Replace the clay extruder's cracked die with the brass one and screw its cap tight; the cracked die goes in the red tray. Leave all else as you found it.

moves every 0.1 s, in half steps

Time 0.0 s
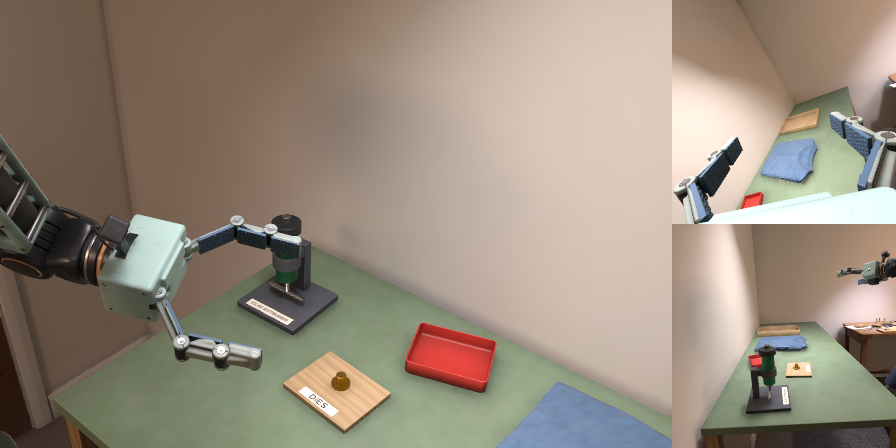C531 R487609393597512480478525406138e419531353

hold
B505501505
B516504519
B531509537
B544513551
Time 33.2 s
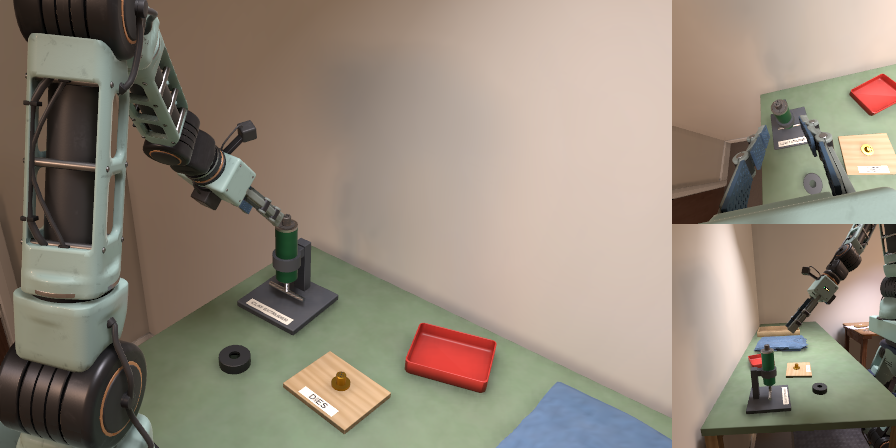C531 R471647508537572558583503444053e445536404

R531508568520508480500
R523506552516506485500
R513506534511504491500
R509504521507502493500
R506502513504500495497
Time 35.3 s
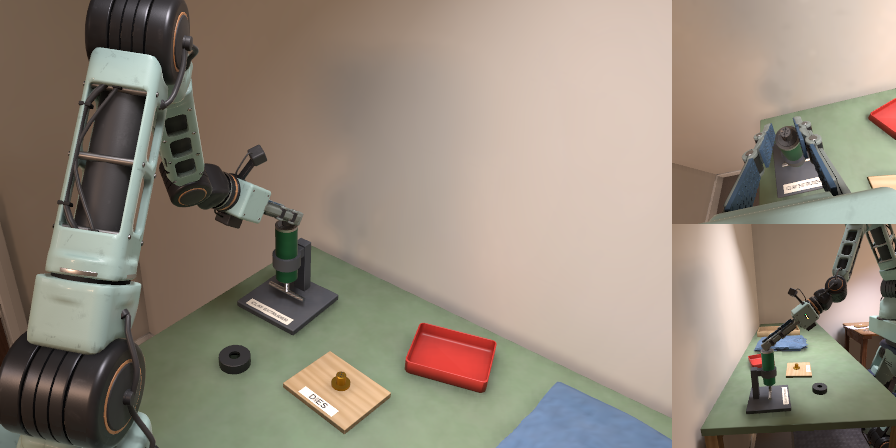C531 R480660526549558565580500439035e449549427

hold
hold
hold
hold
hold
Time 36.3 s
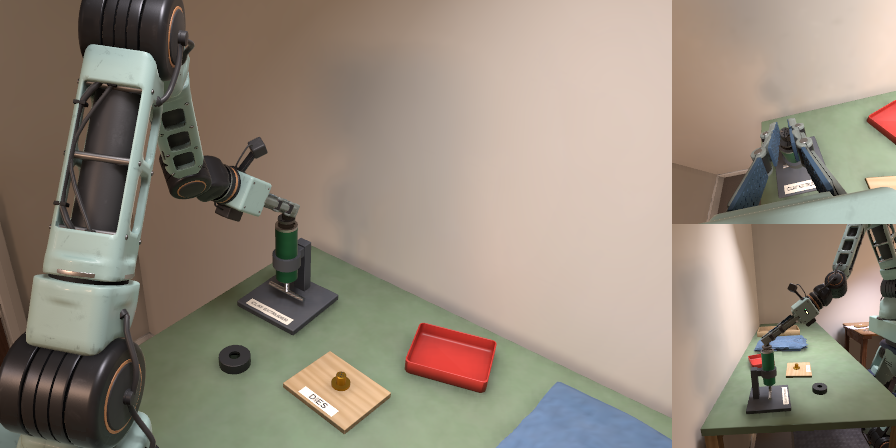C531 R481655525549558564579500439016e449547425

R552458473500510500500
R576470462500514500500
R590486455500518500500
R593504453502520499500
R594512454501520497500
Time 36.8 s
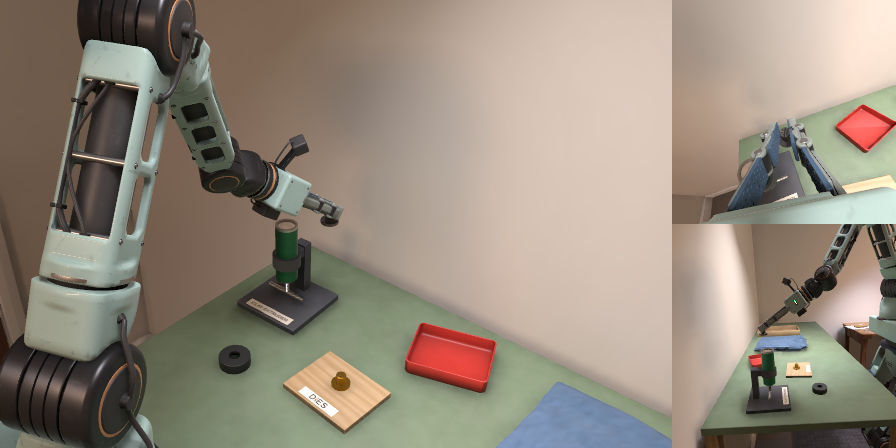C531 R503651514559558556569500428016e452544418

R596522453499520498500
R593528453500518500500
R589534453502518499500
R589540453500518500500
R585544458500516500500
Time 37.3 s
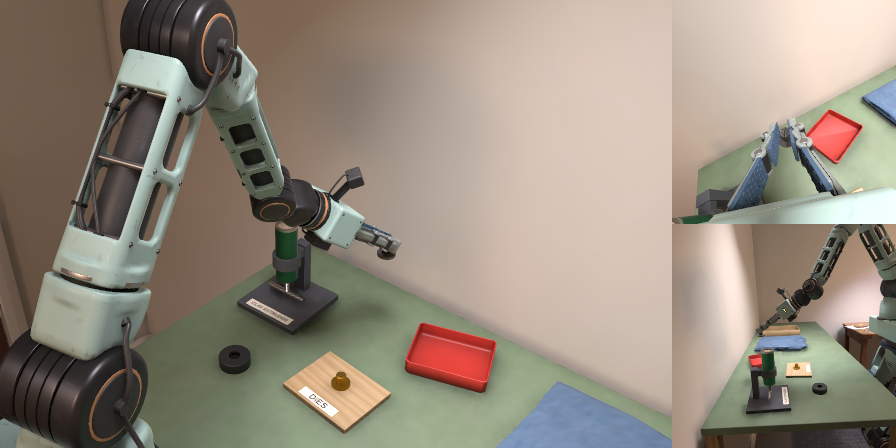C531 R528660501568558545555500417016e461548421

R585546458500516500500
R584548456502516499500
R582552458502516499500
R577558461500516500500
R573564461499516498500
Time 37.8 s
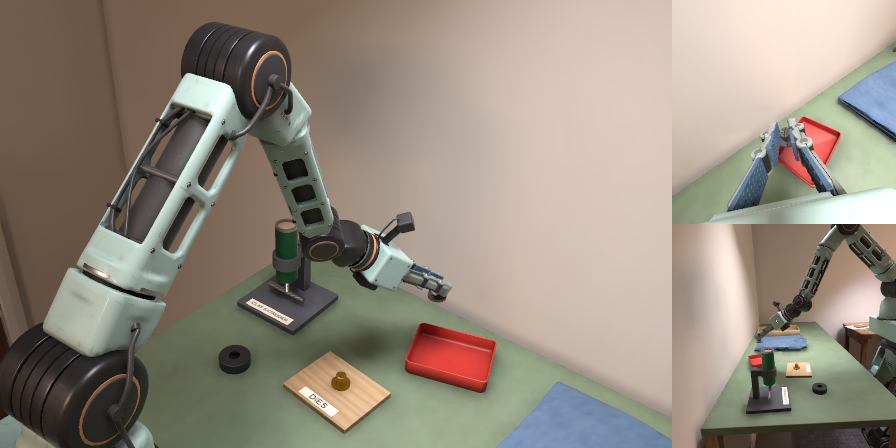C531 R549674491573558536543500410016e474558427

R558570469499512498500
R541572478500508500500
R521564488
R503552498
R498536501
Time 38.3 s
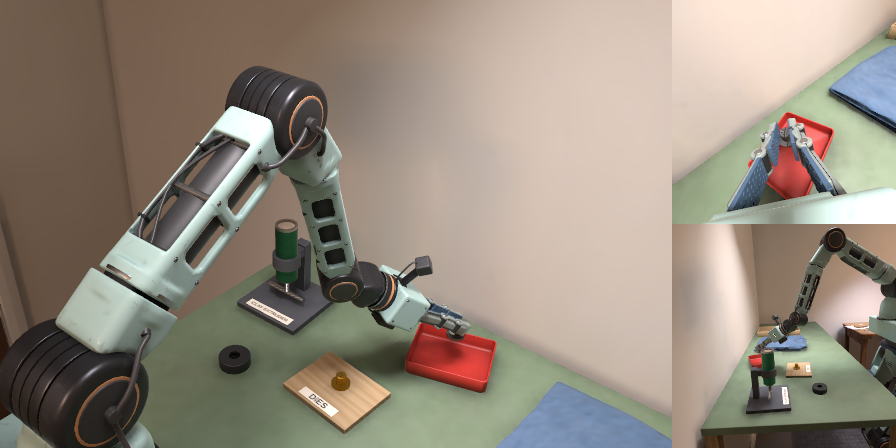C531 R559692486576557530537500407016e484572433

R498522501
R500512500
R499506498
hold
R500502500
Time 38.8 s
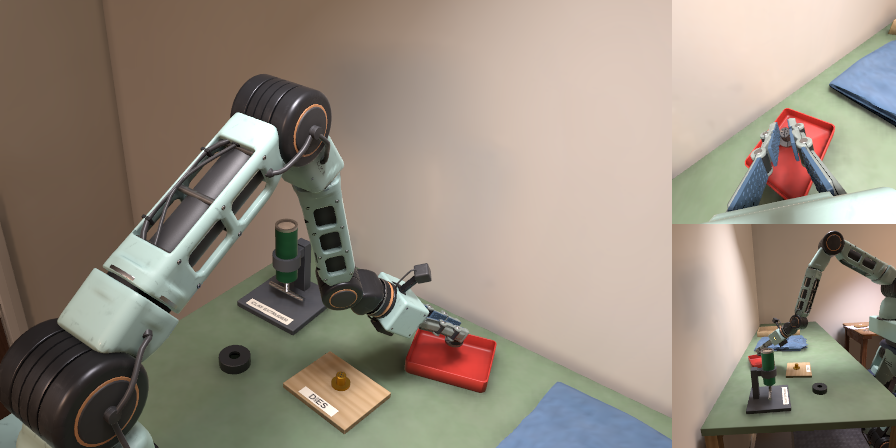C531 R559695486576558530537500407016e485575434

hold
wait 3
R499498498
hold
hold
hold
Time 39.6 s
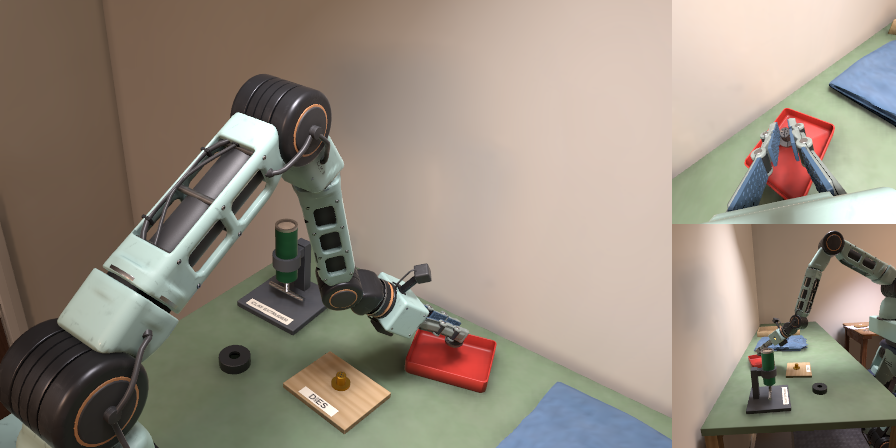C531 R559695486576558530537500407016e485575434

R499514498
R496530498
R496540498
R494538499
R496530498
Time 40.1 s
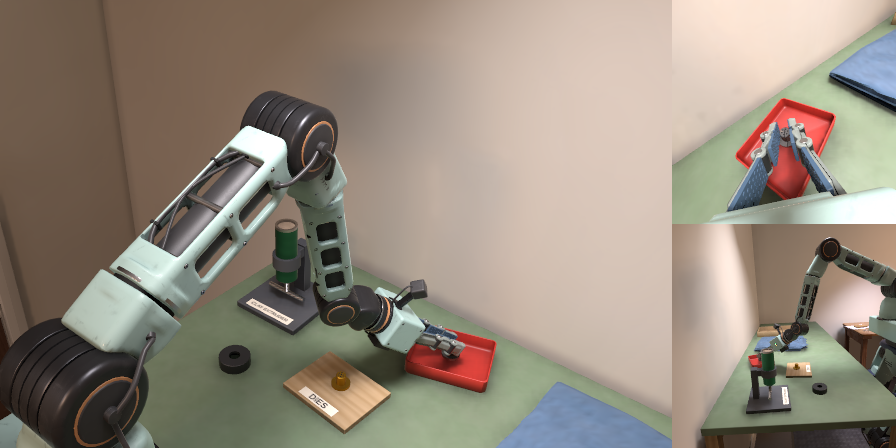C531 R558703485576557530537500407016e487581436

R496520498
R497514499
R498510501500500500517
hold
R499500498
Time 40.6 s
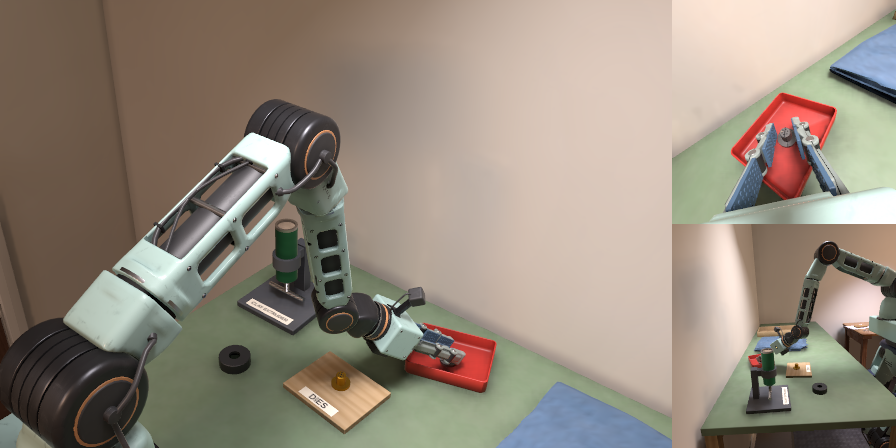C531 R557706485576557530537500407033e488584438

hold
hold
hold
R500478500
R497452499
R488428496
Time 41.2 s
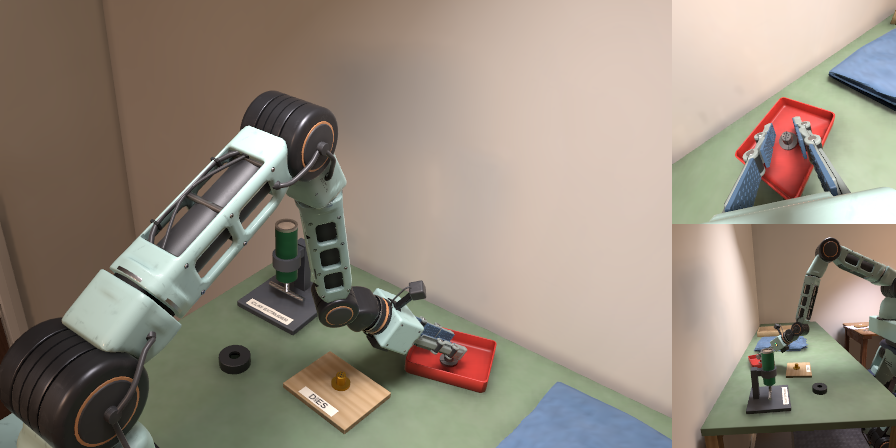C531 R557701485576557530537500407034e487579436

R475420490501502502504
R445434479499504503500
R417458469498506501508
R402480464498508501500
R398492462498510501503
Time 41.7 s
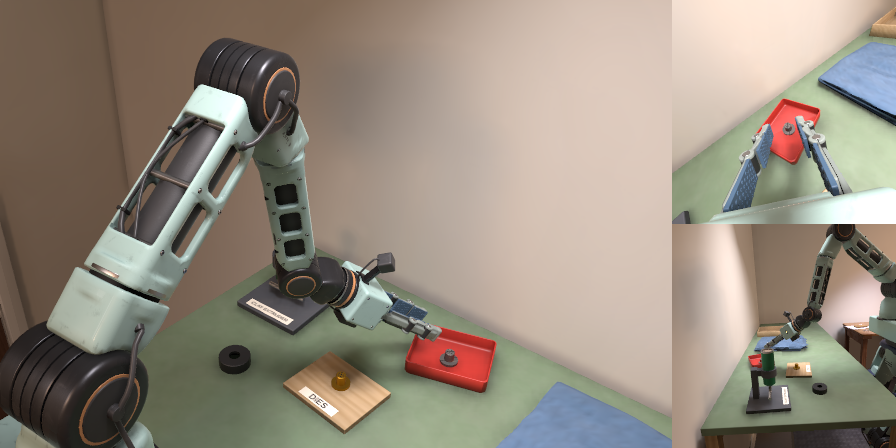C531 R540686479576559528534500406042e475563431

R396496463498510501500
R398500462499510503503
R398502462499508503500
R402506464498508501500
R418512470498508501500
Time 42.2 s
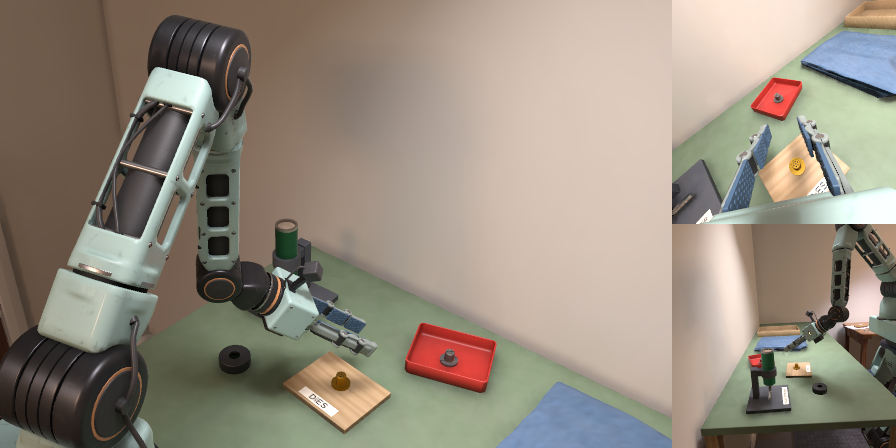C531 R512686468577560522527501404048e462558433

R437522477498506501500
R462528487498504501500
R485528496498502501503
R497522499
R502514499
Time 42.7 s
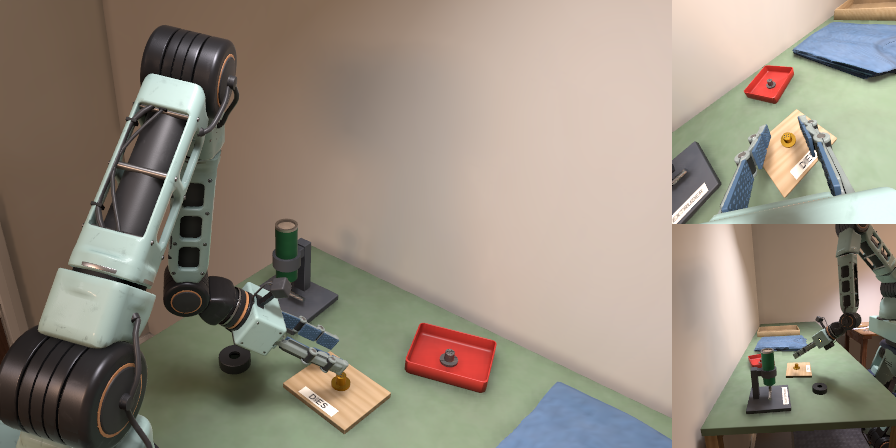C531 R502692465577561519524500403051e459563439

R500508500
R500504500
R500502500
hold
hold
R504516502500500500493
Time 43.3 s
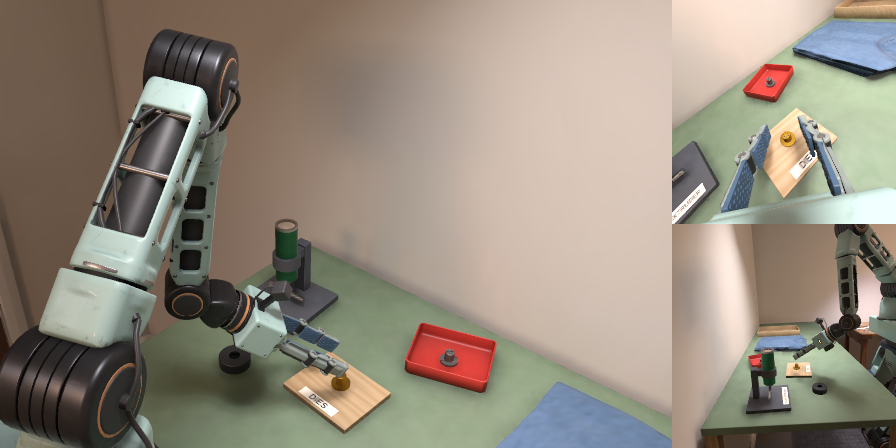C531 R503693465577561519524500403051e459564440

R508530504500500500487
R512538507
R512538507500500500495
R508530504
R505520504
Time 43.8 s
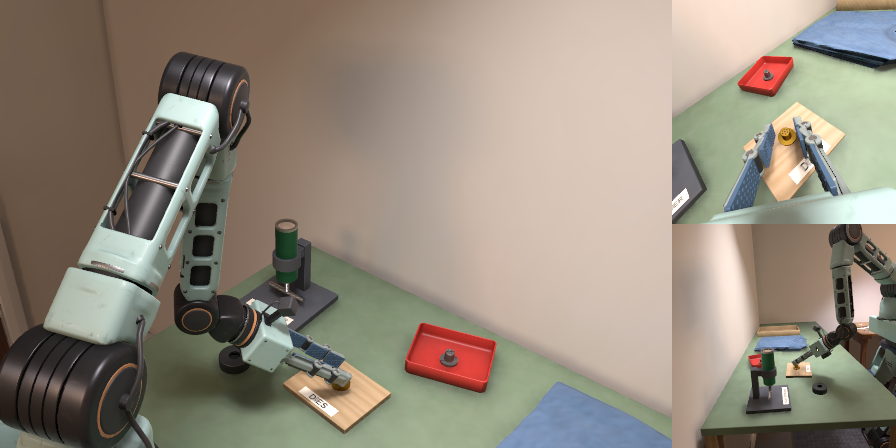C531 R505702466577561518524499403035e462573445

R504512502
R503510501
hold
hold
hold
R500500500500500500465
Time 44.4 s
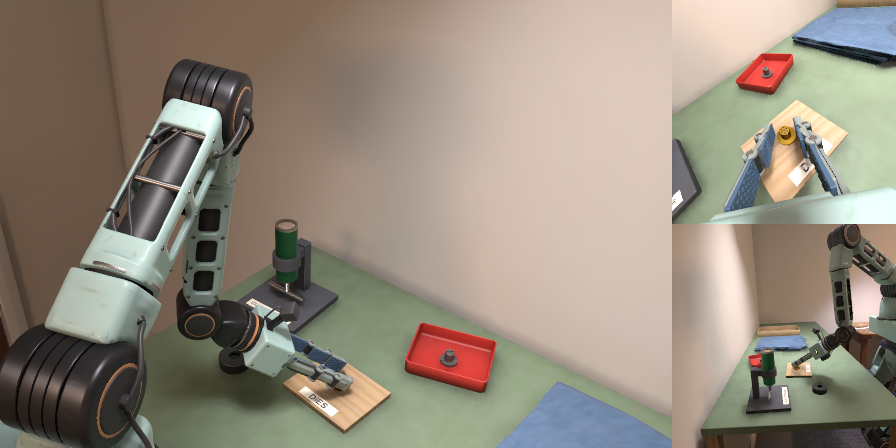C531 R506704467577561518524500403035e462575446

hold
hold
hold
hold
hold
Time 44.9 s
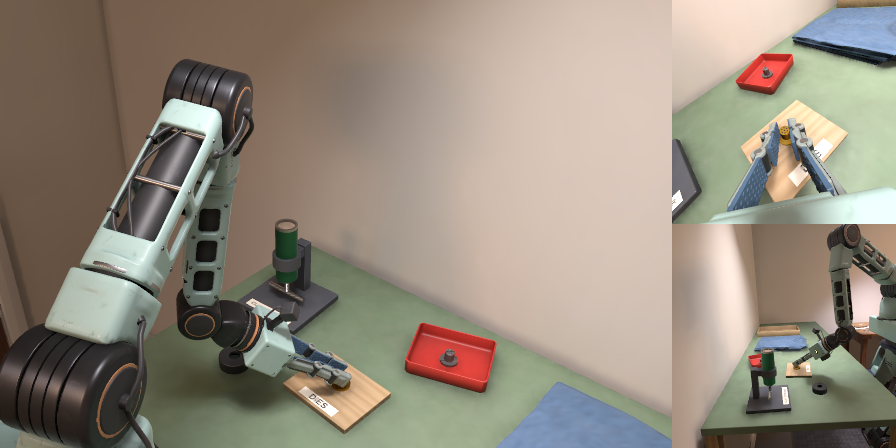C531 R506704467577561518524500403017e463575446

hold
hold
R500478500
R498454501
R498430504501498502500
R496418508
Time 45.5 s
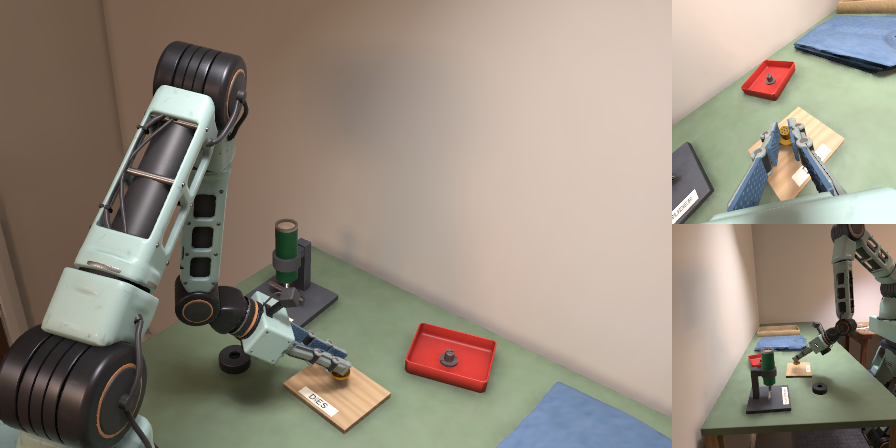C531 R505695467577561519525500403017e461566441

R491410523500494500500
R483408540501488497500
R478414550501484497500
R475418557499482498500
R475422560500480500500
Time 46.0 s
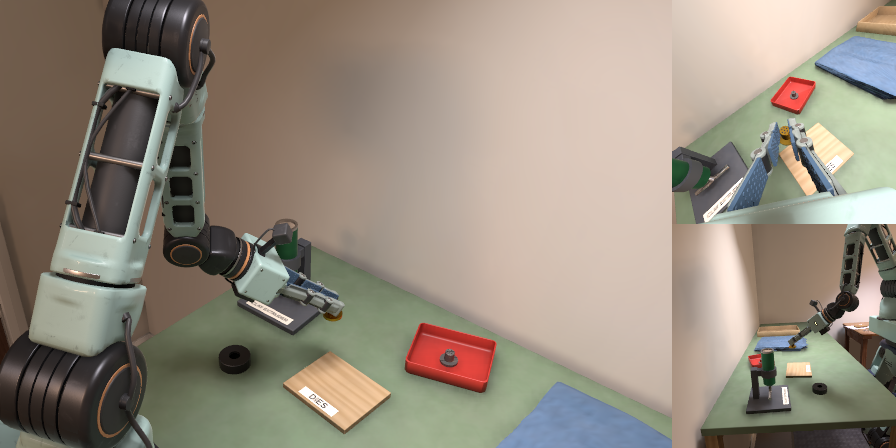C531 R501673476574561527534500406017e454548424

R473424564500478500500
R470430570500476500500
R468436574500476500500
R465446581502474499500
R463458585502472499500
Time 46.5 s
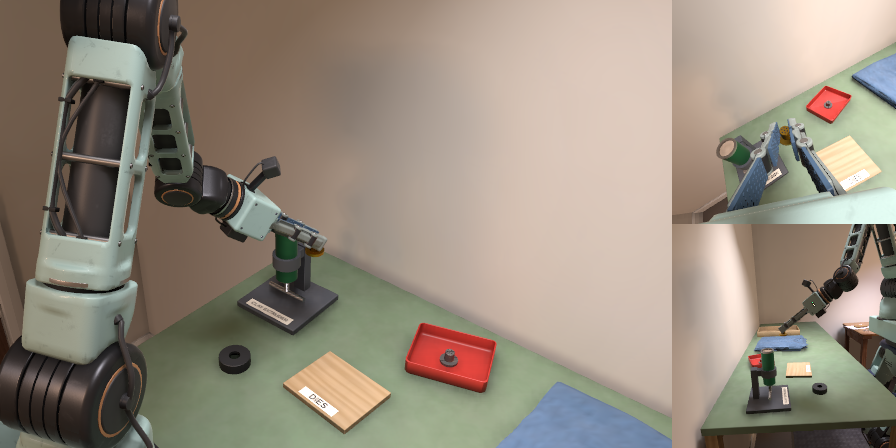C531 R492653498566561544556500417017e449541413

R461474590500470500500
R459488594500468500500
R462500588502470499500
R466510575503474501500
R477522552501480502500
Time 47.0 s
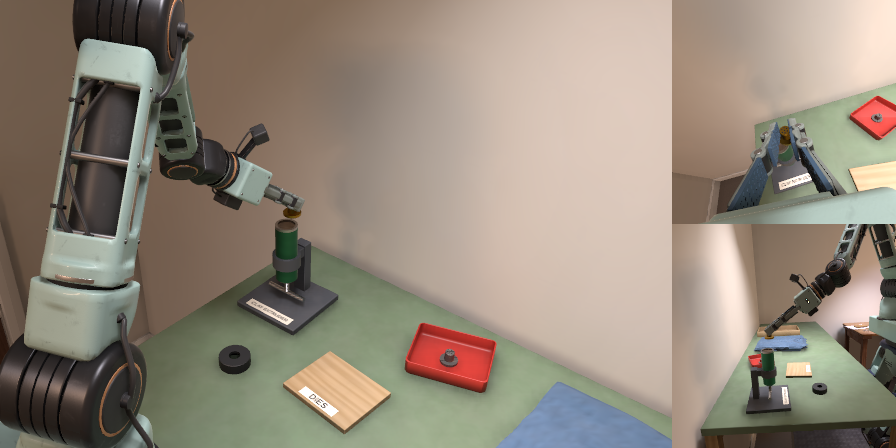C531 R481650522552561560576500435017e450544419

R487530528500488500500
R495528511
R498518504
R500512500
R502506499
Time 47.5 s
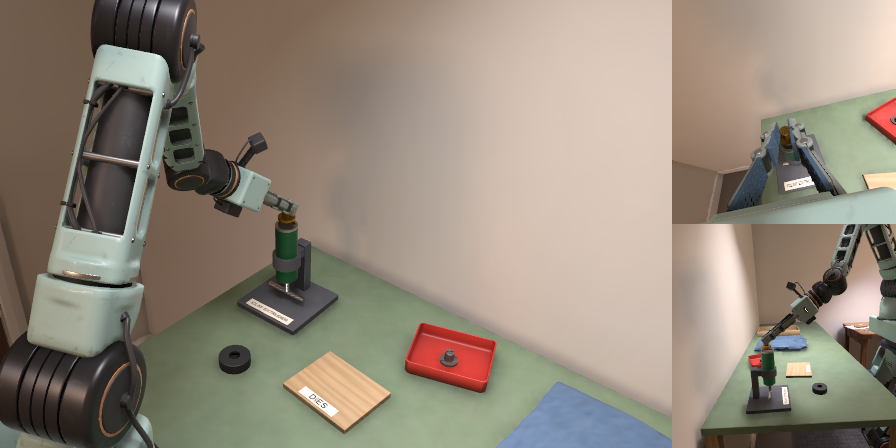C531 R479656526548561563580500439017e452547424

R502504499
hold
hold
hold
R499504498
R499510498
